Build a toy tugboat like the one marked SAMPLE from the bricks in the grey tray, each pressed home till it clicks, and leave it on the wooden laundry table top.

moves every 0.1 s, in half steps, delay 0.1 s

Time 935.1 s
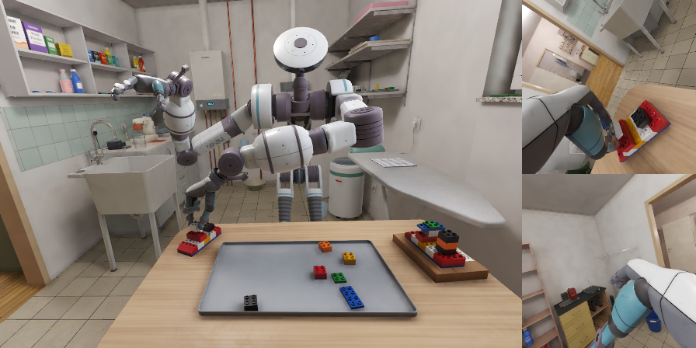C517 R398498465510554417415461465119t521486652i530630654m506630655e391569589 L439600438478591464589503454013t524466653i526421655m509444579e582527452

L502508499490494507500
L500510500491496509500t506468489i499532486
L500514500494498505500t508468489i492533485e504504499
L498514501e500502500
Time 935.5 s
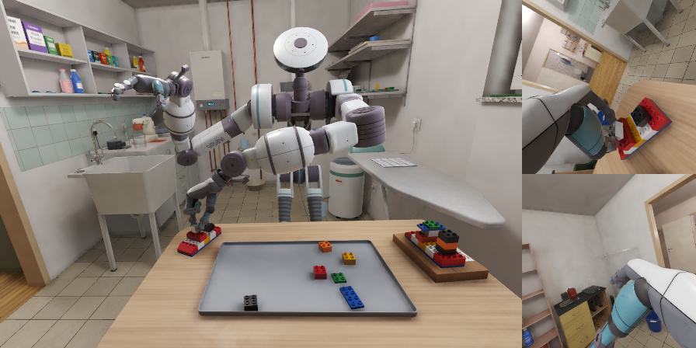C517 R398498465510554417415461465119t521486652i530630654m506630655e391569589 L439601437476588459590504456012t523465653i538423655m509444579e584527451

L499508498i503530488e498502501
L500508500e498504501
hold
hold
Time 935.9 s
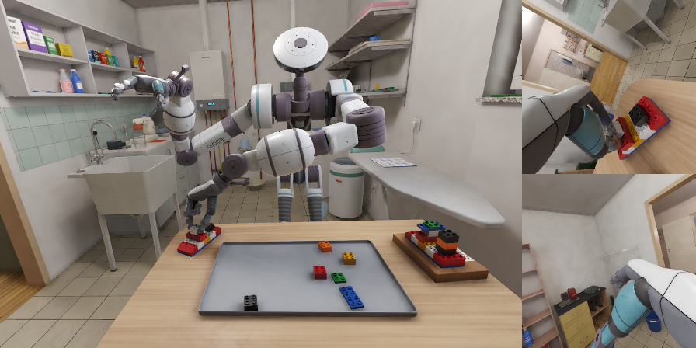C517 R398497466510554417415461465119t521486652i530630654m506630655e391569589 L439603437474586457590505457013t527466653i527421655m509444579e584528451

Li501531487
hold
hold
Lt504467489i505529489
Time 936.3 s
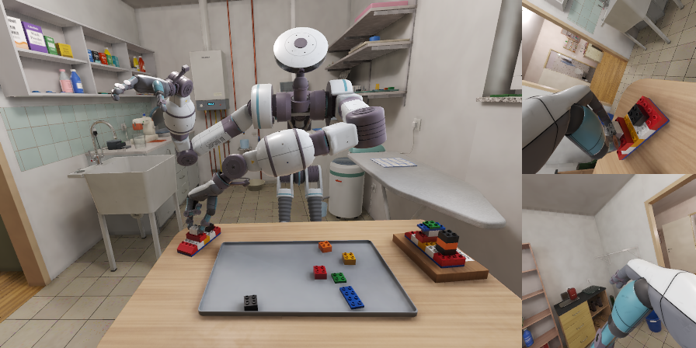C517 R398498465510554417415461465119t521486652i530630654m506630655e391569589 L439603437474586457590505457013t527466653i523421654m509444579e584528451

L500504500
L500500500
L500494500t502467488i505530488
L499494498502504499500
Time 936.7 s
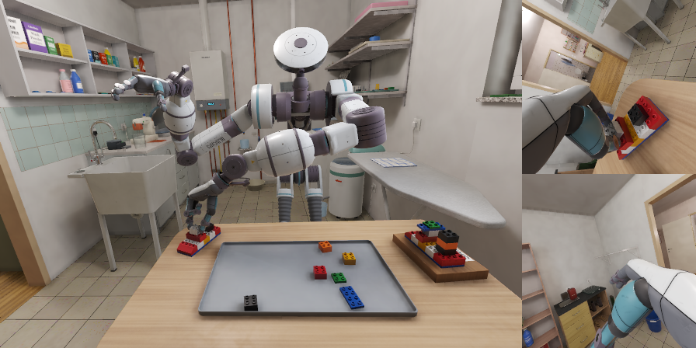C517 R398498465510554417415461465119t521486652i530630654m506630655e391569589 L439603437475587457590505457013t527466653i523421655m509444579e584528451

L498496497503508498500
L498500497505510496500
L498500497503510498500t501468489e493500500
L498504497502506499500
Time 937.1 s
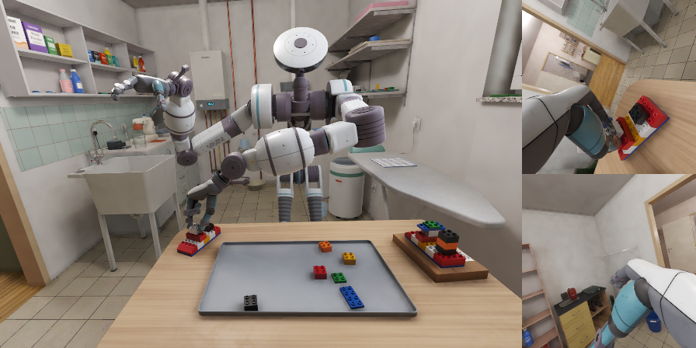C517 R398498465510554417415461465119t521486652i530630654m506630655e391569589 L438602437474588460588504452013t527466653i523421655m509444579e583527451

L499508498
L500510500t500468489
L500510500
L502514499
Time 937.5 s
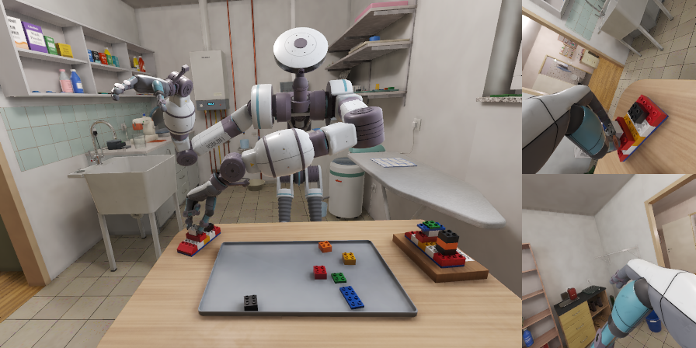C517 R398497465510554417415461465119t521486652i530630654m506630655e391569589 L438603437473588461587504450013t526466653i523421655m509444579e582528452

L502516499
L500516497
L500520497
L500518497
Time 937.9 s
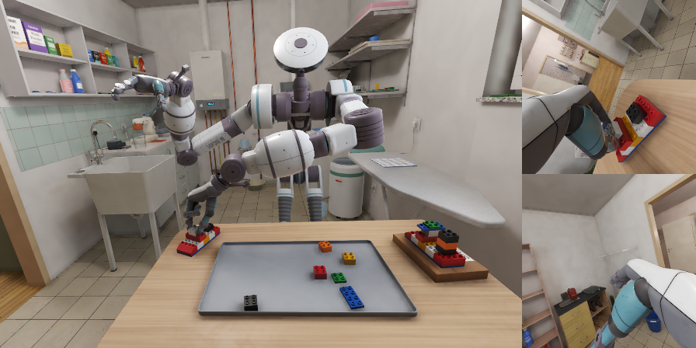C517 R398497466510554417415461465119t521486652i530630654m506630655e391569589 L438604437473588461587504450013t524466653i523421655m509444579e582529452

L500520497
hold
Lt502468489i506532488
L500514497
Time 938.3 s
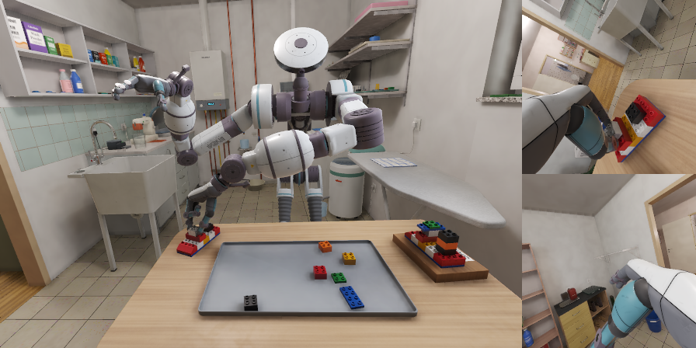C517 R398497466510554417415461465119t521486652i530630654m506630655e391569589 L438604437473588460587504450013t523466653i523420655m509444579e582529452

L500510497
L502510496
L502508496
L502508499500502497500
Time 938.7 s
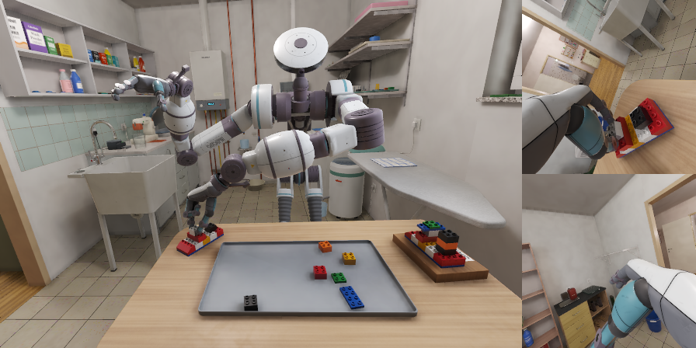C517 R398498466510554417415461465119t521486652i530630654m506630655e391569589 L438604437472588461587505451013t523466653i533422655m509444579e582529452

hold
hold
Lt505468489
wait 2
L500510500t506468489i495530487
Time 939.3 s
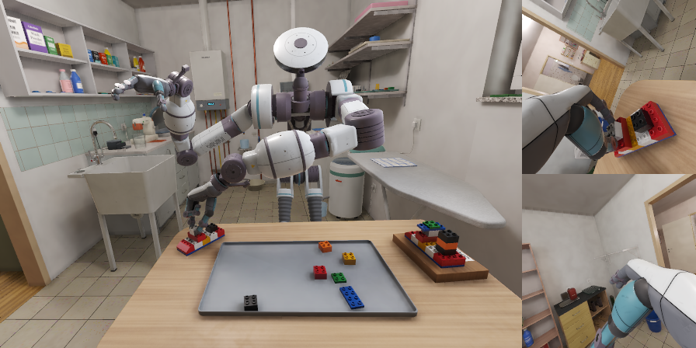C517 R398497466510554417415461465119t521486652i530630654m506630655e391569589 L438604437472588462586506450012t521465653i534422655m509444579e583529452

L500506500e493490500
L499500498t509468489
hold
hold
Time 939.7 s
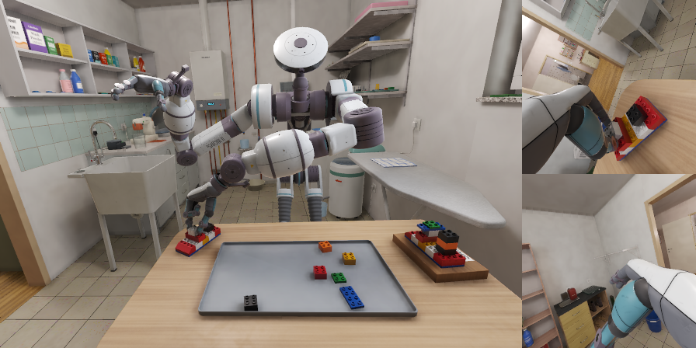C517 R398498465510554417415461465119t521486652i530630654m506630655e391569589 L438604437473588462586505450013t523466653i523421655m509444579e582528452

Lt504467489
hold
Lt501475492i504524492
Lt500491498i501508498
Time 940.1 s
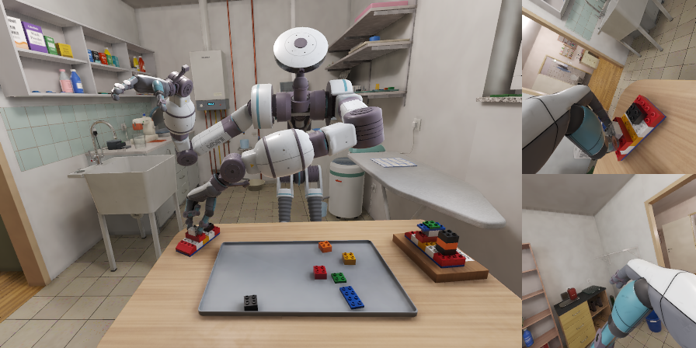C517 R398498465510554417415461465119t521486652i530630654m506630655e391569589 L438604437473588462586504450013t524466653i523421655m509444579e582528452

Lt501500500i499500500
Lt501501500i500499500
hold
Lt501500500
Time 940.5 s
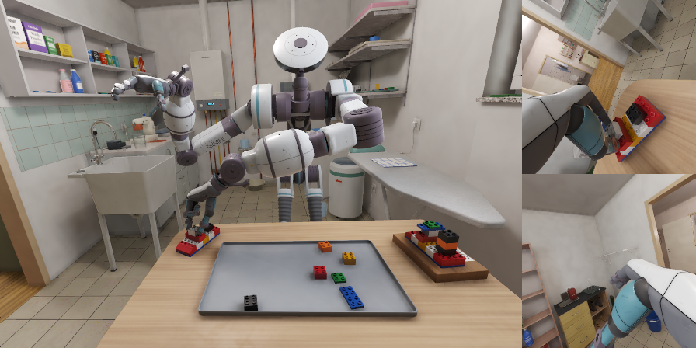C517 R398498465510554417415461465119t521486652i530630654m506630655e391569589 L438604437473588462586504450017t523468653i523418655m509444579e582528452

Lt501502500i500498500
Lt500506499i499494499m500501504
Lt498508500i498490499m500502508
Lt498505500i499494500m500502509
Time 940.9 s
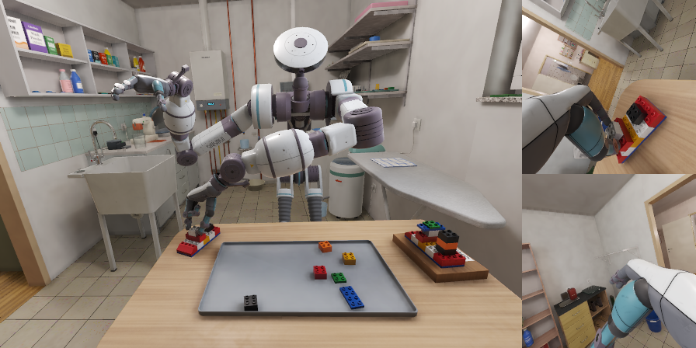C517 R398498465510554417415461465119t521486652i530630654m506630655e391569589 L438604437473588462586504450022t524472653i523414655m509445581e582528452

Lt498501500m500500508
Lt499499500m499500506
hold
L500498500m500500502
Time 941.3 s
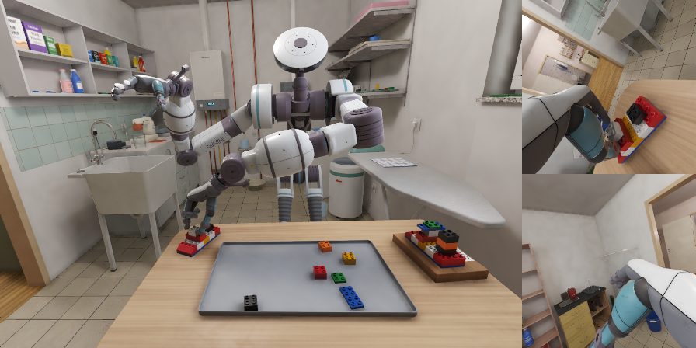C517 R398498465510554417415461465119t521486652i530630654m506630655e391569589 L438604437473588462586504450027t522475653i522410655m508446591e582528452

hold
hold
hold
L500496500
L500490500m500500501
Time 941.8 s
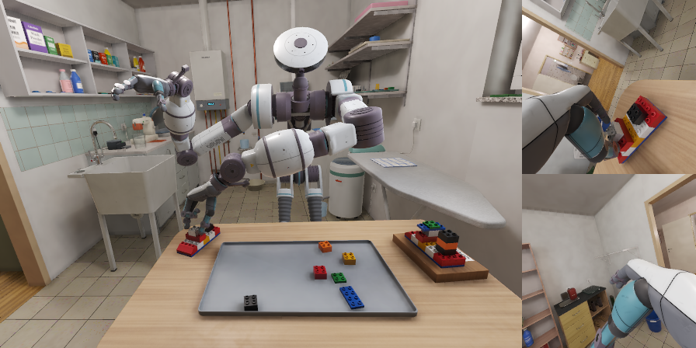C517 R398498465510554417415461465119t521486652i530630654m506630655e391569589 L438603437473588462586504450026t522474653i522410655m509446592e582528452

L500480500
L500476500
L500476500
L500482500
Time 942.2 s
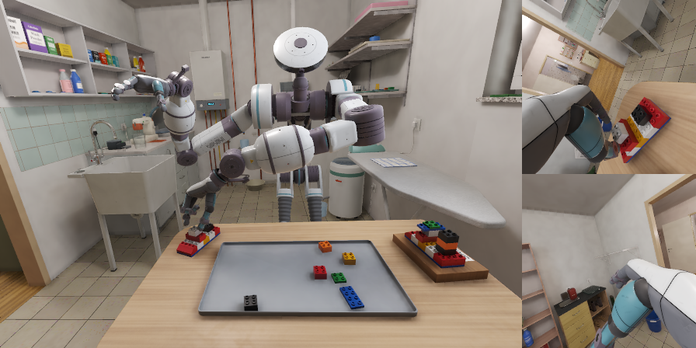C517 R398498465510554417415461465119t521486652i530630654m506630655e391569589 L438600437473588462586505450026t522474653i522410655m509446593e582526451

hold
hold
hold
L505492496499498496500
L512488493500496493500
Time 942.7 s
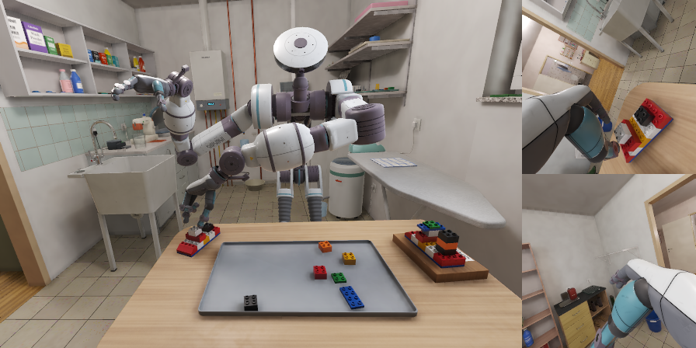C517 R398498465510554417415461465119t521486652i530630654m506630655e391569589 L438598437473588462586505450026t522474653i522410655m509446593e583525451

L525492487498494487500
L535506484500492483500e500464497
L527512486499492486500e494474499
L512518493e493494500
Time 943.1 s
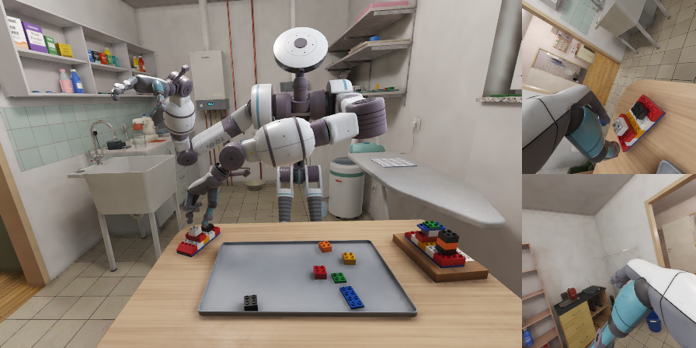C517 R398498465510554417415461465119t521486652i530630654m506630655e391569589 L443597435482590460588497453026t522474653i522410655m509446593e583519451

L502522499499498496500
L500520500
L500518500
L502524499
